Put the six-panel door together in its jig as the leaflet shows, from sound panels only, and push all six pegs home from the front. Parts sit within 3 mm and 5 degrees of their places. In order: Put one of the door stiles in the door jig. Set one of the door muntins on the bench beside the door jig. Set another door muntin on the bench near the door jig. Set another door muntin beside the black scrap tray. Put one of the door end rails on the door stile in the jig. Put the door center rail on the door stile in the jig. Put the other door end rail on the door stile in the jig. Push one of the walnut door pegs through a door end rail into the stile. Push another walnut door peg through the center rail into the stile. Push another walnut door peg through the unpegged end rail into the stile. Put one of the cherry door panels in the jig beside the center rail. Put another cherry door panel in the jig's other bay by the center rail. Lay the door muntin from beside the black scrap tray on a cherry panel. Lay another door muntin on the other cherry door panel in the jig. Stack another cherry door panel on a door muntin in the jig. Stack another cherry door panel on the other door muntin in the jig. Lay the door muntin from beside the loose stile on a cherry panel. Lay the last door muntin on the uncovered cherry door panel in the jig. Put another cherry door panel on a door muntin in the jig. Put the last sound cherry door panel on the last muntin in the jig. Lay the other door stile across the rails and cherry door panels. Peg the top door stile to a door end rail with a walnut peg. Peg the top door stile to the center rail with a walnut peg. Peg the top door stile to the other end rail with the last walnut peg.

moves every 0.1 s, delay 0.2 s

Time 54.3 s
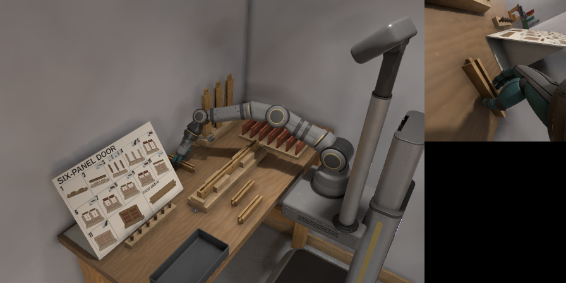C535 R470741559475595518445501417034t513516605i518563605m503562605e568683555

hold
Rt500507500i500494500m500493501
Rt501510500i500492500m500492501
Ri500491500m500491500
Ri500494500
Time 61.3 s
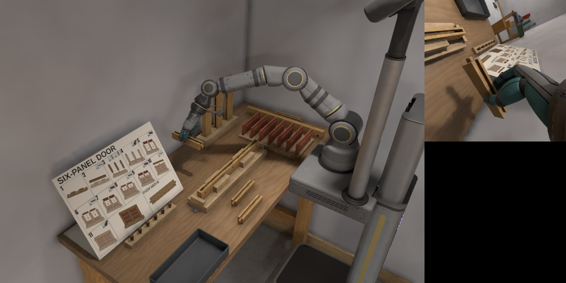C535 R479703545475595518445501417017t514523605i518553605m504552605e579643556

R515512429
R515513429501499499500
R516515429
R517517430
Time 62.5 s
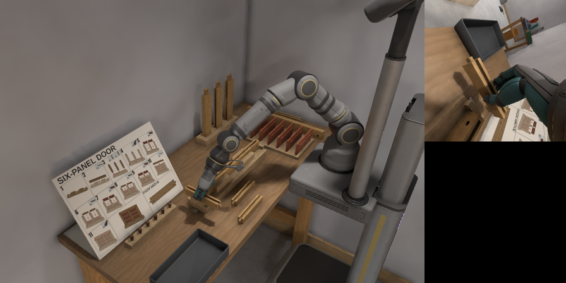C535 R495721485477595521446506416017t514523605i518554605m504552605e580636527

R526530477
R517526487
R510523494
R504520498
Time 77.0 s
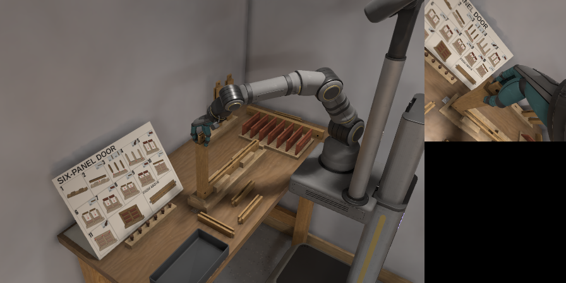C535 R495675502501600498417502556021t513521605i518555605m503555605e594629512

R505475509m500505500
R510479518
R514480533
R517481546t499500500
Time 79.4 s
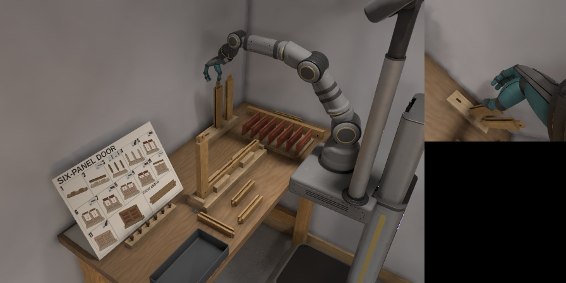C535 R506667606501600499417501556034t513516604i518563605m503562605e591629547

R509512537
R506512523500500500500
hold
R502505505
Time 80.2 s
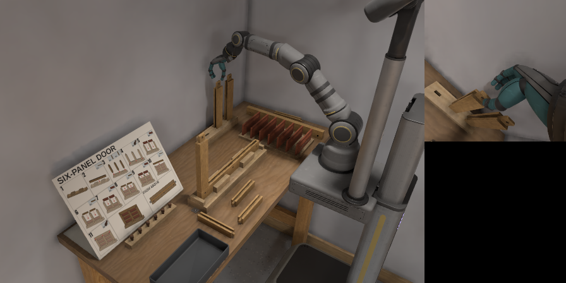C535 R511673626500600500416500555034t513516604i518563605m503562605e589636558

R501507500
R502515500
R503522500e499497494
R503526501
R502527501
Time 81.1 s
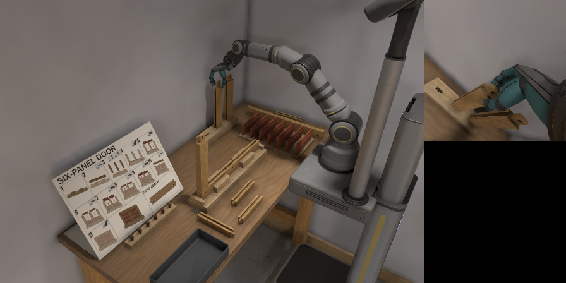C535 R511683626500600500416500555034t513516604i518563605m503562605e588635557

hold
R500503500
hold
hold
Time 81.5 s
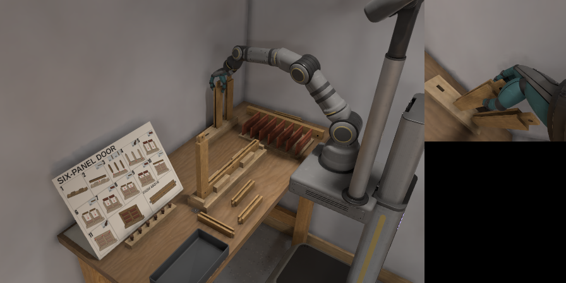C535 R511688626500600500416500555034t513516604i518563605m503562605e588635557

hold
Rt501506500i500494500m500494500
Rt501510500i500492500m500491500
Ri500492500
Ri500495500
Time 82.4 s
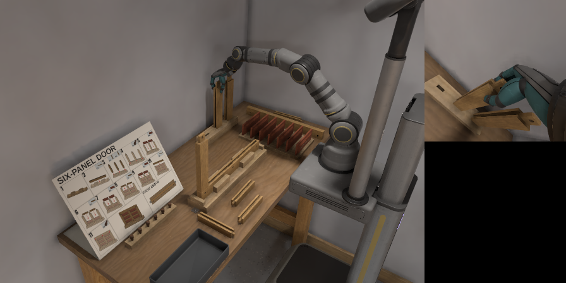C535 R511689626500600500416500555019t514523605i518555606m503555605e588635557

Rt501514496i499491497
Rt500513496m500494497
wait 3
R500490501
R500480501
R500468501
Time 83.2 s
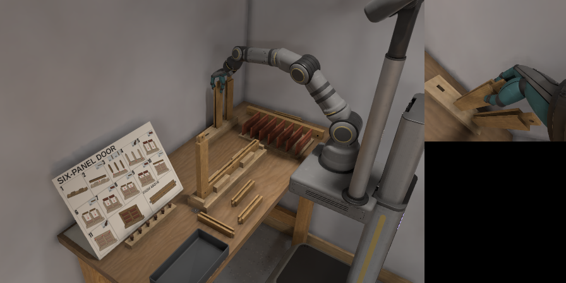C535 R511689625500600500416500555017t513524605i517554606m504553605e588635557

R501462500501500500500
R501463500
R501469500
R501479500
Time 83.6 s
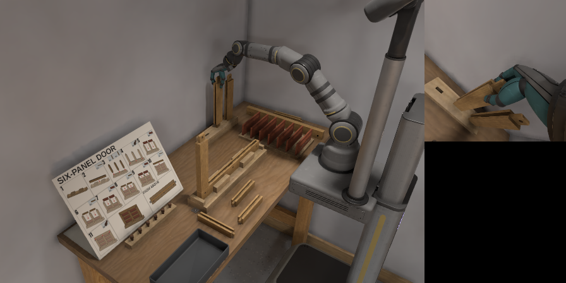C535 R511681626500600500416500555017t513524605i517554606m504553605e588635557

hold
hold
hold
hold
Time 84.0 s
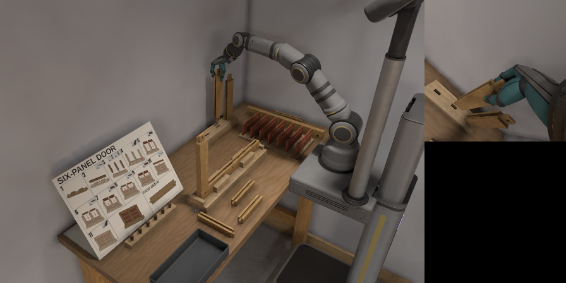C535 R511674626500600501417500555017t513524605i517554606m504553605e589635557

hold
R500498491
R500496480
R501493464499500500500
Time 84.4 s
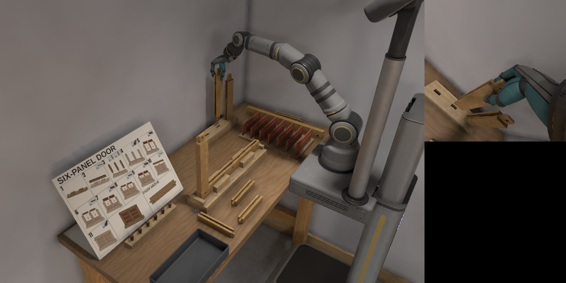C535 R511673626500600501417500555017t513524605i517554606m504553605e589635557

R503491452
R506489443
R508488437499500500500
R511487433
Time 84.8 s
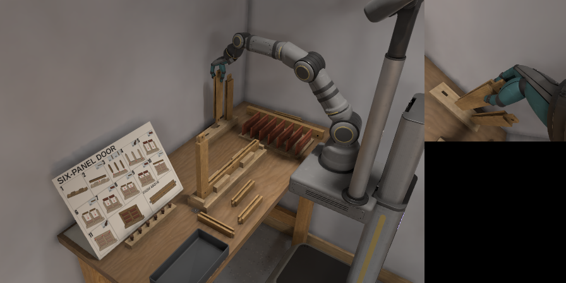C535 R511672619500600500417500555017t513524605i517554606m504553605e592630551

R512487432
R514489432498500500500
R514491431
R514493431
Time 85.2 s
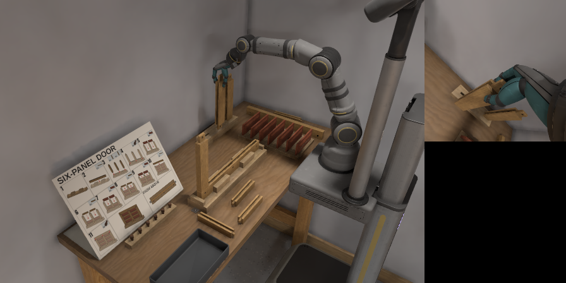C535 R514668597500600500417500555017t513524605i517554606m504553605e602622540

R513495431
R513497431499500499500
R512498431
R511500432
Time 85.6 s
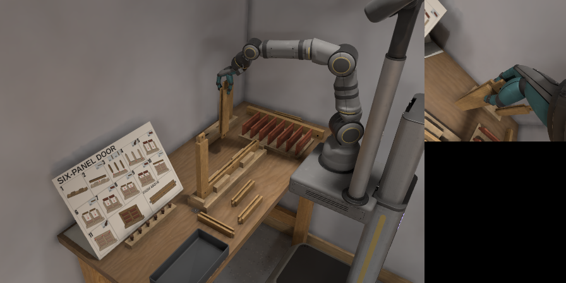C535 R518666575499600499417500555017t513524605i517554606m504553605e614617534

R510501435
R508502443
R506503452
R504505467
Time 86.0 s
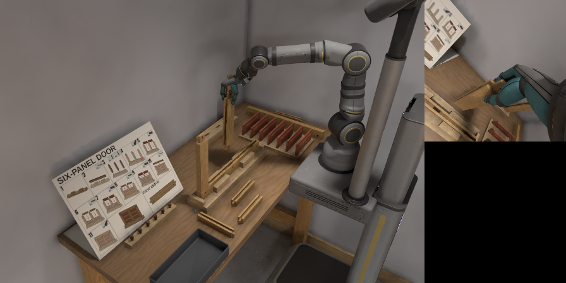C535 R520666556500600498417501555017t513524605i517554606m504553605e622616533

R503507480
R502506491
R501503496499499500500
hold
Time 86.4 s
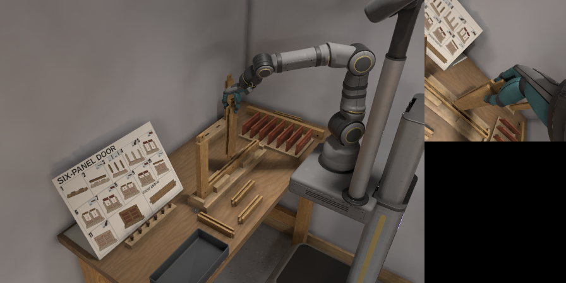C535 R522667541500600498417501555017t513524605i517554606m504553605e624616533

hold
hold
R501503502
R502506503500501500500
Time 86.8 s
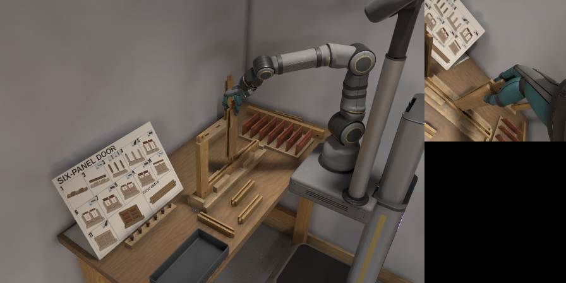C535 R522669539500600498416501555017t513524605i517554606m504553605e624616533

R502509503
R501510502
R500510501
R500511501
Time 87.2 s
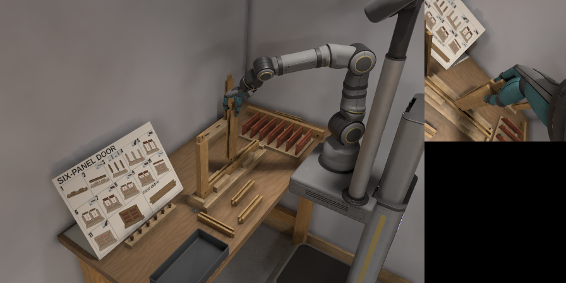C535 R523670540500600498417501555017t513524605i517554606m504553605e624616533

R500510501
R500510501
R500507501
hold
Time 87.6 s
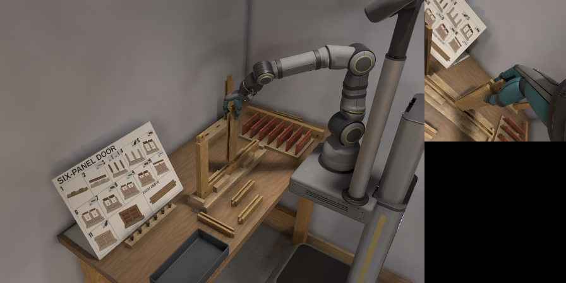C535 R523674540500600498417501555017t513524605i517554606m504553605e624616532

hold
hold
hold
R500504502
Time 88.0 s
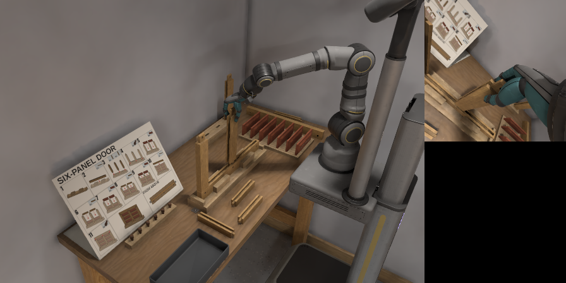C535 R523675540500600498417501556017t513524605i517554606m504553605e624616532

R500508502
R499511502500500499500
R499511501
R499508501
hold
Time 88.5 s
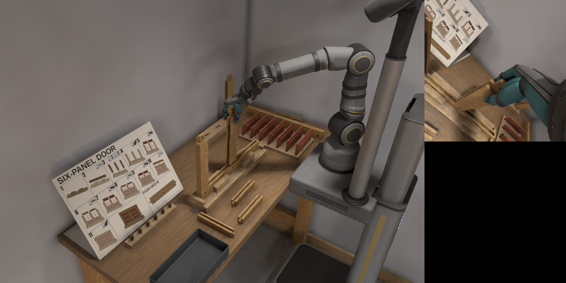C535 R523677540500600498417502556017t513524605i517554606m504553605e623616532

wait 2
R500500501t499502499i501500500m499500500
R500498501t500501500i501500500m499500500
R500490501t500499500i500501500m500501500
R500481501m501501500
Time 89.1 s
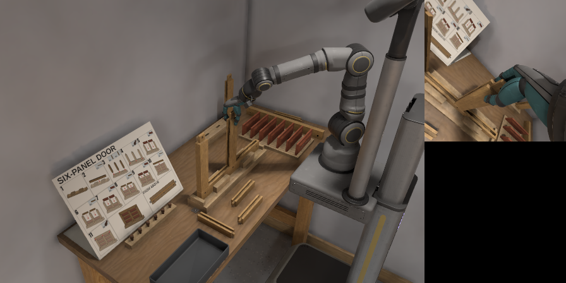C535 R522679540501600498417502555018t513523605i517554606m504553605e622616532

R500472501t500499500i499502500m501502500
R501468501t500498500m500502500
R501468501t500494500i500505500m500505500
R501470503t500493499i500507500m500507500
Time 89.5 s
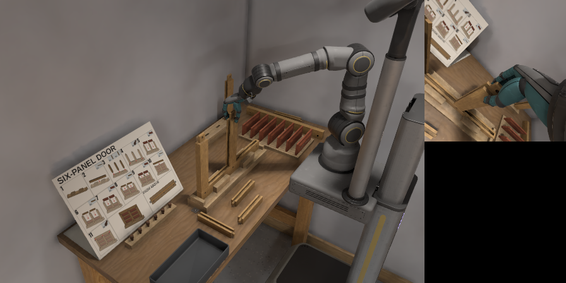C535 R522676540501600498417502556021t513522606i518555606m504555606e623616532

R505475510t500495499
R509478521t500498499
R513479536
R514478550t500501500
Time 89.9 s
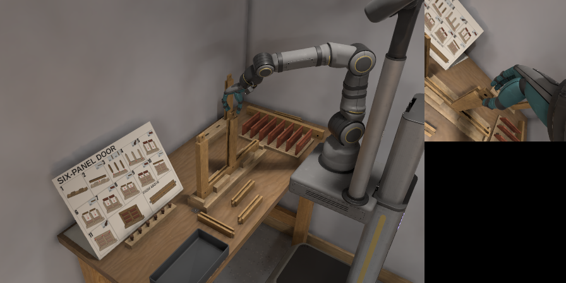C535 R523666540501600498417502555033t513516605i517562606m504561606e624616533

R510480562
R505483570
R498490574501500500500
R492495576
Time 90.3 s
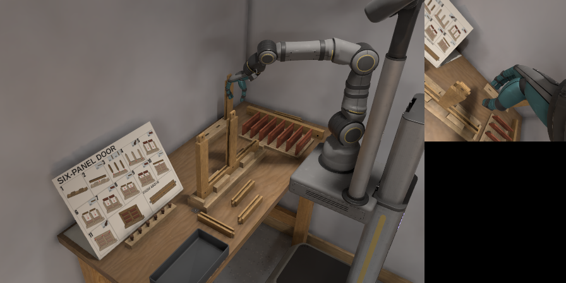C535 R527659553501600497417502555035t513516605i517563606m504563606e628616534

R489501577
R487505577
R487509577502500501500
R488512577e450514514
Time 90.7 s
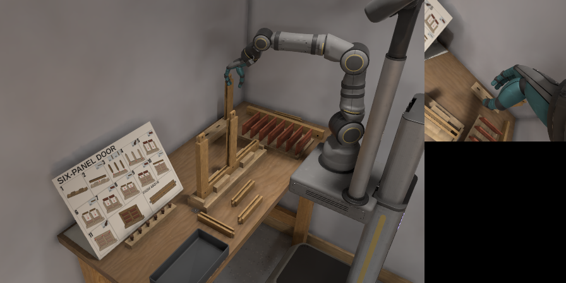C535 R526657576501600497417502555034t513516605i517563606m504563606e620616535

R490514577
R492516576
R495517576
R498519576501500501500
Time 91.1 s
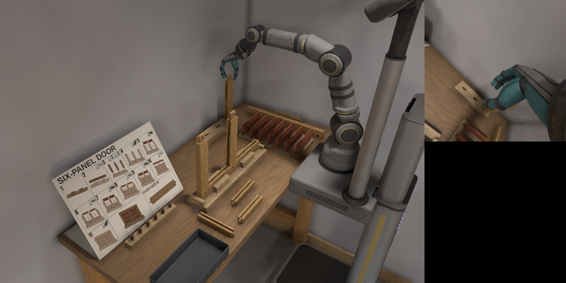C535 R522660599501600498417502555034t513516605i517563606m504563606e605620539

R502520575501500501500
R505520573
R507518565
R508517554
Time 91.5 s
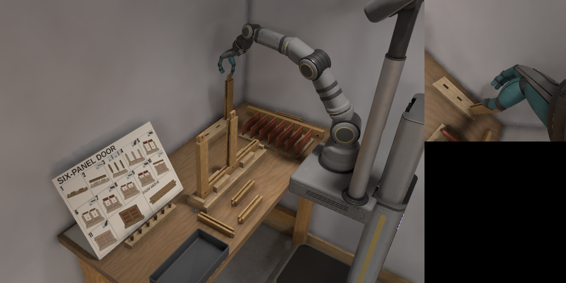C535 R521665623501600499417501555034t513516605i517563606m504563606e593629551

R508515538
R506514523
R503509512
hold
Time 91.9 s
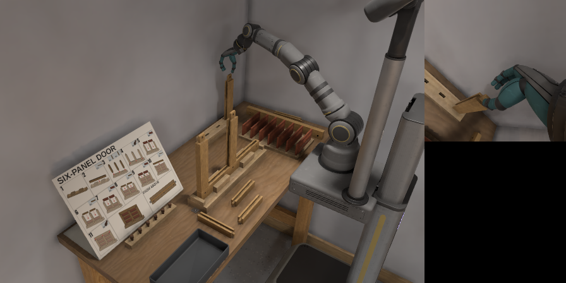C535 R523671641501600499417501555034t513516605i517563606m504563606e590640566

hold
hold
hold
R501508500
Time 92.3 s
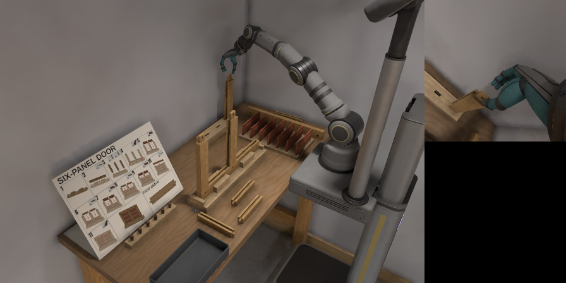C535 R524673644500600500417500555034t513516605i517563606m504563606e590642568

R502516500
R503523500501499500500
R503525500
R502526500
R501526500
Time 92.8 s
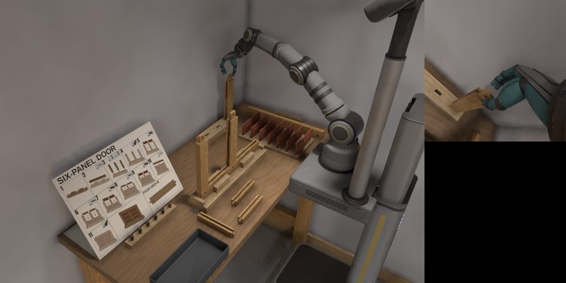C535 R524677644500600500417500555034t513516605i517563606m504563606e590641567

R500524500
R500521500
R500514500
R501508500
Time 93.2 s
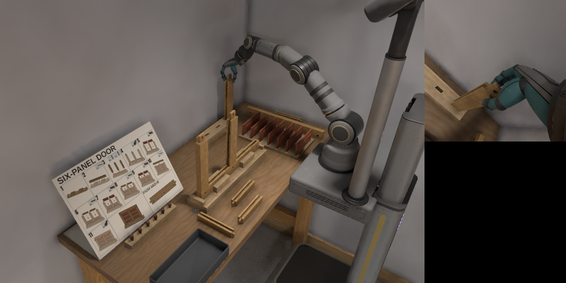C535 R525685644500600500416500555034t513516605i517563606m504563606e590639566

hold
hold
hold
hold
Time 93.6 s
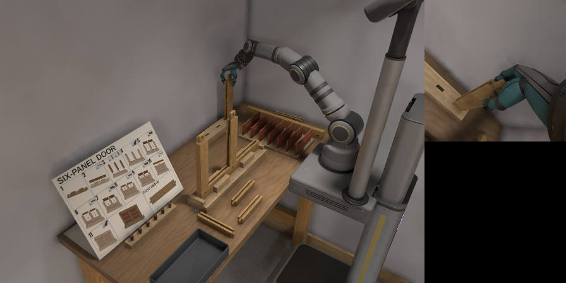C535 R525689644500600501416500555034t513516605i517563606m504563606e590639565

Rt501510500i500490500m500491500
hold
hold
hold
Rt500506499i501496498m499497499
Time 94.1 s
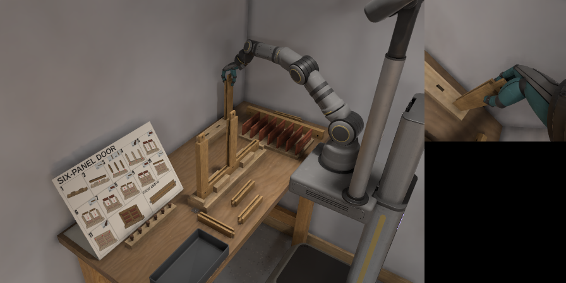C535 R525689644500600501416500555020t514523605i517556606m504556606e590639565

Rt500508499i501495498m499496499
Rt501511498i501495498m499495498
Rt501513497i500493498m500495498
Rt500513496i500492497m500494497
Ri499491498m501494497
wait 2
R500490501
